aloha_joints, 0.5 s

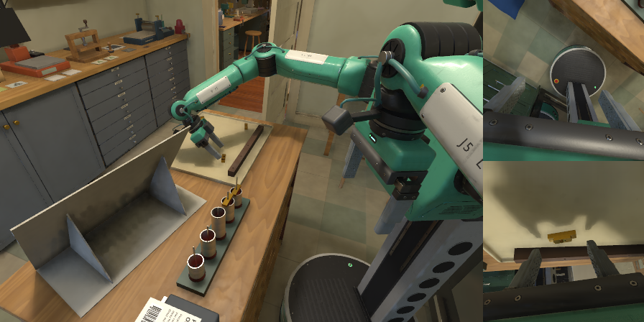R joints 90 42 -111 72 -60 103 34, 565 -332 48, -64 8 -76, -12 -99 -1, 68. L joints 111 54 -72 136 125 -104 88, 332 208 330, 0 0 -100, 0 -100 0, 110. Torso joints 643. Base. Camera 556 487 614, -8 -80 -60, -100 7 3
[1.941, 0.946, -1.257, 2.374, 2.177, -1.817, 1.540, 1.00, 1.571, 0.725, -1.945, 1.257, -1.047, 1.794, 0.596, 0.62, 0.643, 0.000, 0.000, 0.000]

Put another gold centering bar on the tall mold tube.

[1.941, 0.946, -1.257, 2.374, 2.177, -1.817, 1.540, 1.00, 1.535, 0.728, -1.949, 1.268, -1.064, 1.754, 0.595, 0.62, 0.643, 0.000, 0.000, 0.000]
